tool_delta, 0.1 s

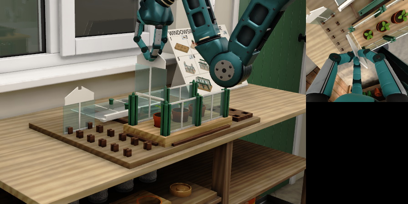R 0 218 1340, -9 99 13, 97 11 -23, 0, tips 0 -6 151, 9 5 153, -6 3 151. Base. Camera 1380, 1 25 97, 100 -3 0

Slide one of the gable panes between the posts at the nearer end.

R500500503499501500520t500519488i472483478m525486480 B500500500
